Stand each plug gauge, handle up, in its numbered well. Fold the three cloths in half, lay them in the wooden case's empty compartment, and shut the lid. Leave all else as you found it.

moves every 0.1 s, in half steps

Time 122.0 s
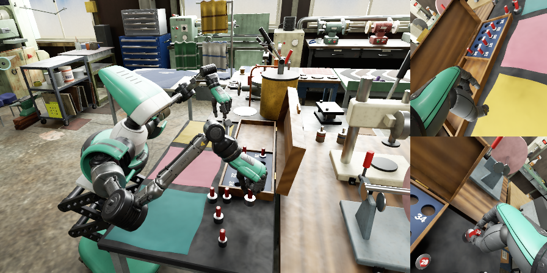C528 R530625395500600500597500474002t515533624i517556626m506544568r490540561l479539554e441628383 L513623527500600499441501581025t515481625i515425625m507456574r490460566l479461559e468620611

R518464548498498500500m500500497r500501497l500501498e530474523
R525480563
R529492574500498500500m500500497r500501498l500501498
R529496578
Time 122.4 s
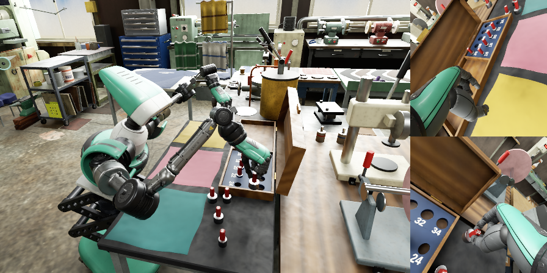C528 R535620410500600500597500476002t515533624i517556626m507544564r490541558l478540552e449623389 L513623527500600499441500581025t515481625i515425625m507456574r490460566l479461559e468620611

R529498578
R529500580m500501499r500501499l500501499
R529500580502498500500e537486540
R529502578e533486539
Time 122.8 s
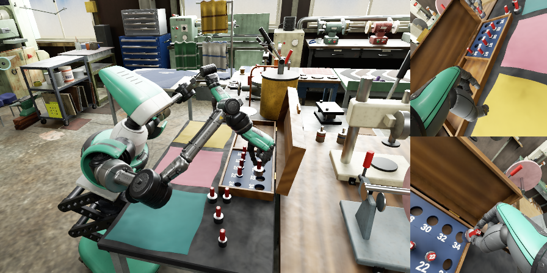C528 R542620427500600500597500476002t515533624i517556626m507544563r490542556l478541551e457621397 L513623527500600499441500581025t515481625i515425625m507456574r490460566l479461559e468620611

R525510567t503518494r500502499
R518522550
R511530529
R504536513
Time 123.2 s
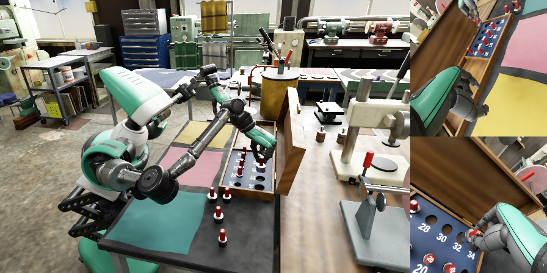C528 R546625436500600500597500476002t515533624i517556626m507545563r490543556l478541551e462622402 L513623527500600499441501581025t515481625i515425625m507456574r490460566l479461559e468620611

R501538504
R500534500500498500500
R498524498
R498514500
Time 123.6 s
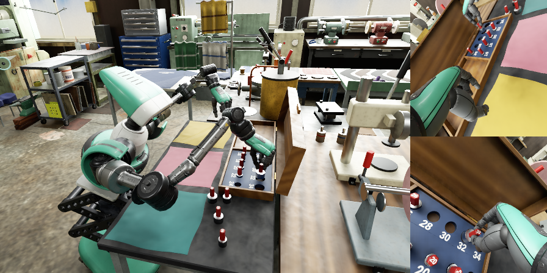C528 R546632436500600500597500477002t515533624i517556626m507545563r490543556l478541551e461626400 L513623527500600499441500581025t515481625i515425625m507456574r490460566l479461559e468620611

R498506500
hold
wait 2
R500498500500500498500
R500500498499500494500
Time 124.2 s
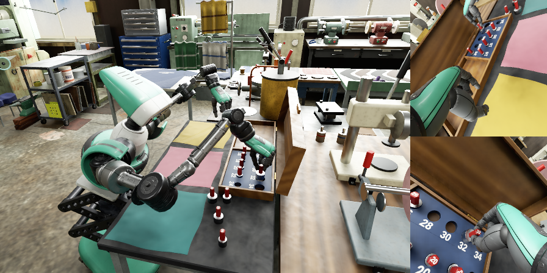C528 R546633436500600500597500477002t515533624i517556626m507545563r490543556l478541551e461627400 L513623527500600499441501581025t515481625i515425625m507456574r490460566l479461559e468620611

hold
R498500498
R498500500500500498500
R498502500
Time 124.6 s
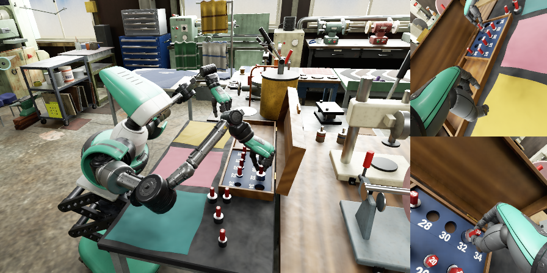C528 R546634436503600499597497477002t515533624i517556626m507545563r490543556l478541551e460628399 L513623527500600499441501581025t515481625i515425625m507456574r490460566l479461559e468620611

R498504500
R500504500
R500504500
R500506500
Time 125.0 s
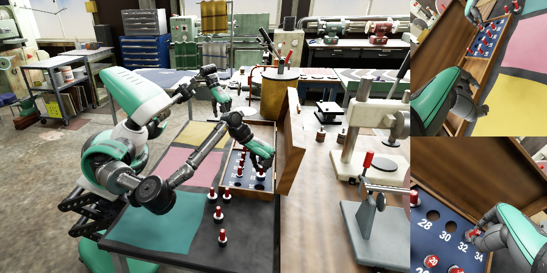C528 R546635436503600499597497477002t515533624i517556626m507545563r490543556l478541551e460628398 L513623527500600499441501581025t515481625i515425625m507456574r490460566l479461559e468620611

R498508500
R498508500
R498506500
R500504500
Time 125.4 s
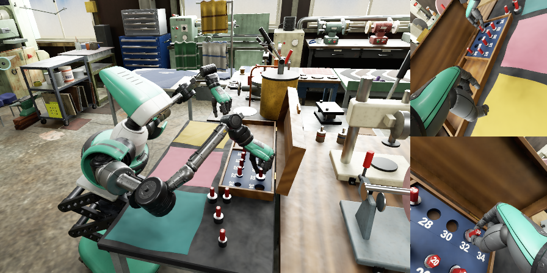C528 R546637436503600499597497477002t515533624i517556626m507545563r490543556l478541551e460629398 L513623527500600499441501581025t515481625i515425625m507456574r490460566l479461559e468620611

R500502500
R498502500
hold
R498502500
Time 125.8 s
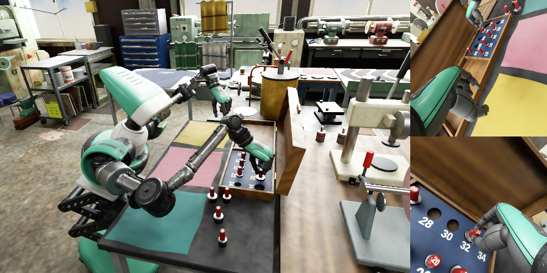C528 R546637436503600499597497477002t515533624i517556626m507545563r490543556l478541551e459630398 L513623527500600499441501581025t515481625i515425625m507456574r490460566l479461559e468620611

R500502500
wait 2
Rt503514496i502487495
Rt501505499i500496499
Rt500499500i500501500
Rt500499500i500501500
Rt500498500i500502500
Rt500498500i500502500
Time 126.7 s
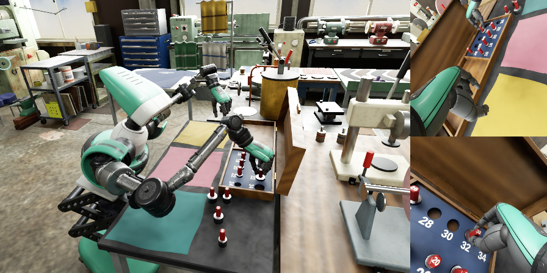C528 R546638436503600499597497477006t515530625i517558626m507545563r490543556l478541551e459630398 L513623527500600499441501581025t515481625i515425625m507456574r490460566l479461559e468620611

Rt500495500i499507500m500500502r500499501l500499501
Rt500494499i499508499m500498504r500499502
Rt500497500m500499507r500498506l500499504
Rt500501500m500500504r500499504
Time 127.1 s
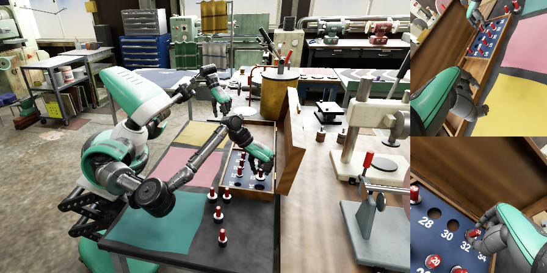C528 R546638436503600499597497477014t515525624i516565625m507543567r490542558l478540552e459630398 L513623527500600499441501581025t515481625i515425625m507456574r490460566l479461559e468620611

Rt500499500i499504500m500500503r500497504l501499506
R500494500t500497500i499505500m500500502r500499505
R500486500l501499504
R498478500m500500502
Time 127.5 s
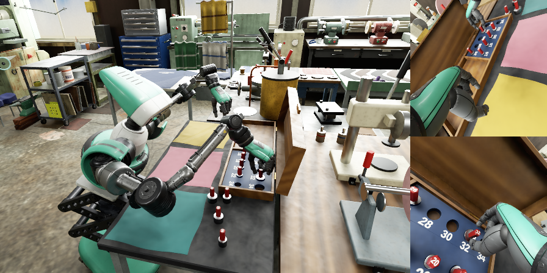C528 R546637436503600499597497477018t515524624i515571625m507543571r490540565l479539558e460629398 L513623527500600499441501581025t515481625i515425625m507456574r490460566l479461559e468620611

R498472500m500500502
R498466498m500500502r500500501e501478506
R493466497498496500500m500500502
R483470495498490500500
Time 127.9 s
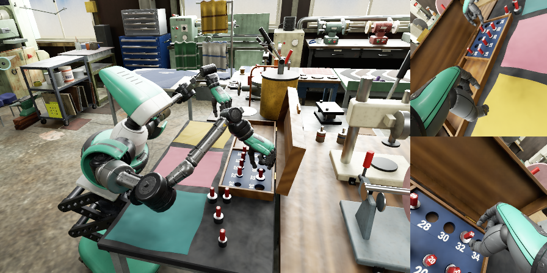C528 R546630435503600499598497478019t515523624i515571625m507543573r490540566l479539559e460625399 L513623527500600499441501581025t515481625i515425625m507456574r490460566l479461559e468620611

R472478488500482502500
R460486480500474502500
R449494476500466500500
R445498475500464500500
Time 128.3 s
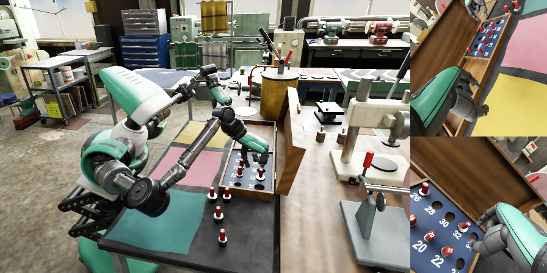C528 R538627432503600499600497496019t515523624i515572625m507543573r490540566l479539559e454627393 L513623527500600499441501581025t515481625i515425625m507456574r490460566l479461559e468620611

R445498475500464502500
R447498476500464502500
R447500476500464502500
R445500477500464502500e457508471
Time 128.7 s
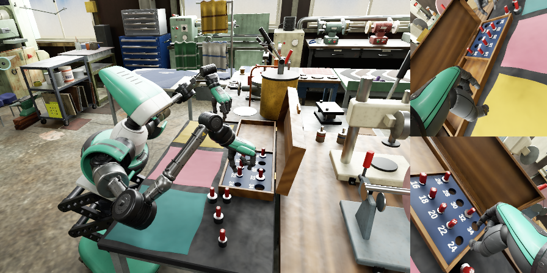C528 R526627427502600499597498523019t515523624i515572625m507543573r490540566l479539559e445631385 L513623527500600499441501581025t515481625i515425625m507456574r490460566l479461559e468620611

R445500475501464504500
R445498475500464502500
R447500476500464502500
R447500476500464502500
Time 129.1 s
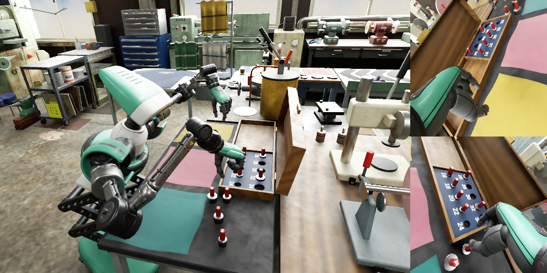C528 R516627422501600500589499545019t515523624i515572625m507543573r490540566l479539559e436633380 L513623527500600499441501581025t515481625i515425625m507456574r490460566l479461559e468620611

R447500476500466502500
R452504478500468502500
R458510481500472502500
R469520485500480502500
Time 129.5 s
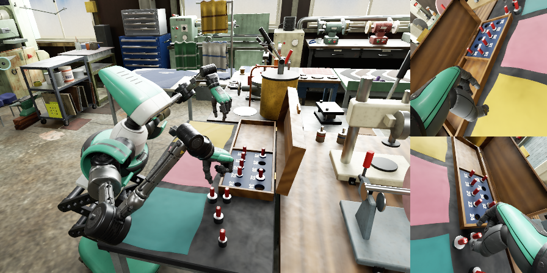C528 R504629417501600500574500567019t515523624i515572625m507543573r490540566l479539559e429635377 L513623527500600499441501581025t515481625i515425625m507456574r490460566l479461559e468620611

R480528491500488502500
R491532495500494502500
R498532498
R498498500500500500500
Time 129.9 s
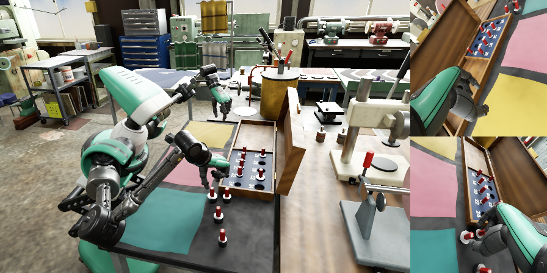C528 R502632416500600500570500571019t515523624i515572625m507543573r490540566l479539559e426636376 L513623527500600499441501581025t515481625i515425625m507456574r490460566l479461559e468620611

hold
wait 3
R500500498t500504500i500497500
R500502498t500505500i500495500
R500502498t500505500
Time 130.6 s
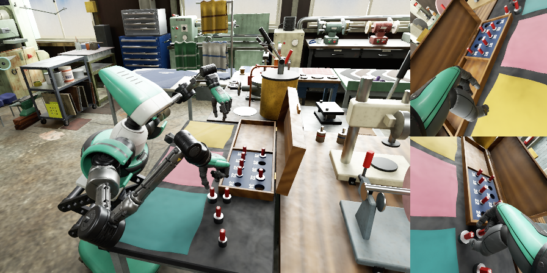C528 R502632416500600500570500571015t515526624i515569625m507543573r490540566l479539559e426636376 L513623527500600499441501581025t515481625i515425625m507456574r490460566l479461559e468620611

R500502498t500504500i500495500
Rt500504500i500495500
Rt500504500i500495500
Rt500504500i501495500
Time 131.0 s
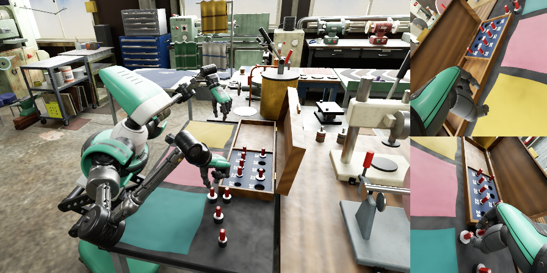C528 R502632416500600500570500572008t515530624i515563625m507543573r490540566l479539559e426636376 L514623527500600499441500581025t515481625i515425625m507456574r490460566l479461559e468620611

Rt500504500i501495500
Rt500504500i501495500
Rt499504500i500495500m499500501
Rt499504500i500495500
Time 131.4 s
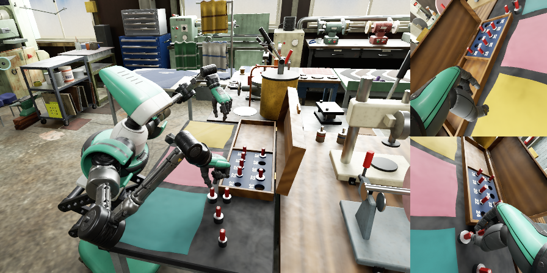C528 R502632416500600500570500572000t515535624i516558626m506543574r490540566l479539559e426636376 L514623527500600499441500581025t515481625i515425625m507456574r490460566l479461559e468620611

Rt499504500i500495500
Rt500505500i501495500
Rt500505500
Rt500501499
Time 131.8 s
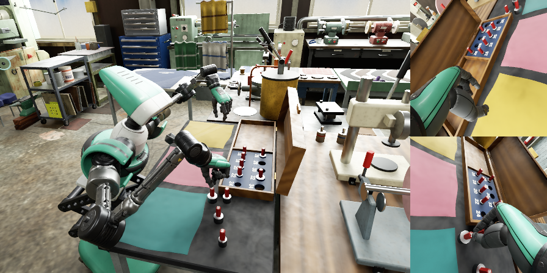C528 R502632416500600500570500572000t515540625i517553626m506543574r490540566l479539559e426636376 L514623527500600499441500581025t515481625i515425625m507456574r490460566l479461559e468620611

Rt501507498i501492497m500500499r500500499
R498498498500500500500t501513496i502486495m501500497r500500497l500500498 L498498498
Rt502517494i503483493l501500497
Rm500500497r500500497
Rt502515494i503485494m500500497r500500497l501501497
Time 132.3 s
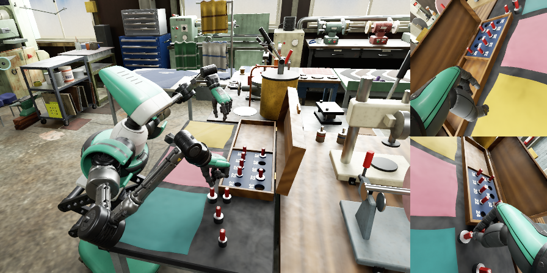C528 R502632416501600500570500572000t514542624i517551625m506543571r491540563l479539557e426636376 L514624527500600499441500581025t515481625i515425625m507456574r490460566l479461559e468620611

Rm500500497r500500497
R498498500500500500500t502514494m500500497r500500497l500500498
Rt502513494m500500497r500500497l500500498e491490497
Rt501512494i498487494m500500497l500500498
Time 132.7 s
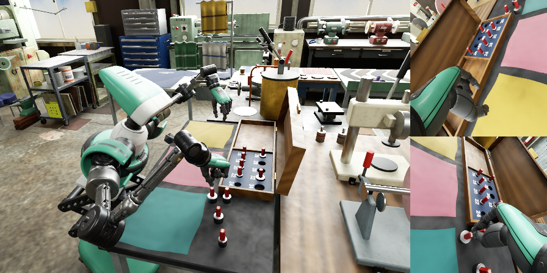C528 R502632416501600499570500572000t515543624i522550626m506543568r491540560l479540554e425635376 L514624527500600499442500581025t515481625i515425625m507456574r490460566l479461559e468620611

Rt501511494m500500497r499501498l500501498e489484498 L498496500
Rm500500497r499501498
Ri497494497m500501498l500501499
Rt503505498r500501499l500501499
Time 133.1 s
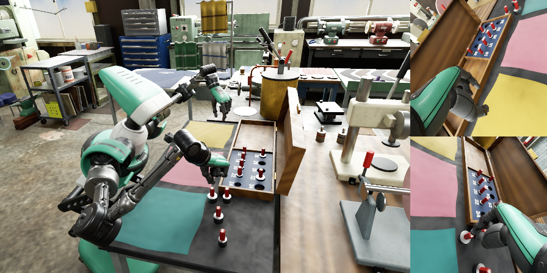C528 R502632416501600499570500572000t512549620i523544623m506544564r490541557l479541552e424633376 L513623527500600499441501581025t515481625i515425625m507456574r490460566l479461559e468620611

Ri498495497m500501499
R500498500t503498501i498501500m500501498r500501498l500501498
Rt503493502i498505502m500501499r500502499l500501499e489486498
Rt502494502i498505502m500500502r500501501l500500501e483478497
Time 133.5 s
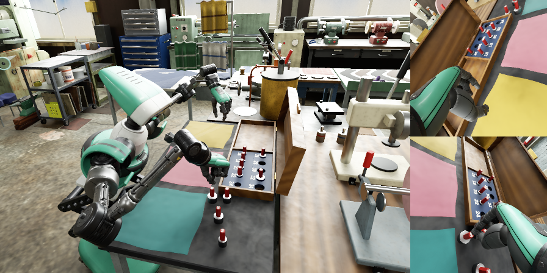C528 R502631416501600500570500572000t511548620i521545623m506545562r490542556l478542551e423632375 L513623527500600499441501581025t515481625i515425625m507456574r490460566l479461559e468620611

Rt503495502m500499504r500500503l501499503e483478497
Rt503496501m500499504r500499503e488482498
R500502500r500499503l501499502e488482498
Rt503496501i500504502m500500502l500499502e485480496
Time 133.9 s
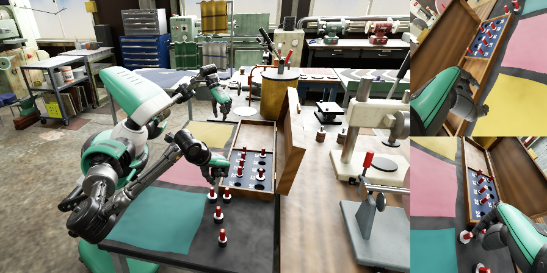C528 R502632416500600500570500572000t509545620i520546624m506544566r490541559l479541553e420628375 L513623527500600499441501581025t515481625i515425625m507456574r490460566l479461559e468620611

Ri501504502
hold
Rt503491502i500507502m500500507r500499506l500499505
Rt501492502i499505501
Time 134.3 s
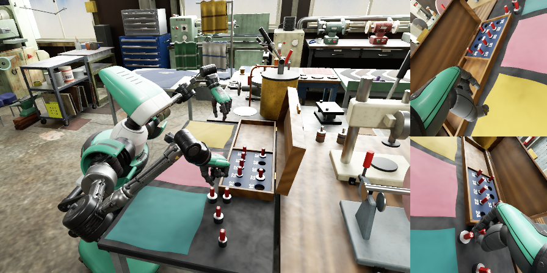C528 R502632416501600500570500572000t511542621i521551626m506544568r490541560l478540555e419626375 L513623527500600499441501581025t515481625i515425625m507456574r490460566l479461559e468620611

Rt501494502i498503501m500500505
Rt501497501i499501500
Rt502495501i499512501
Rt501490501i498516500
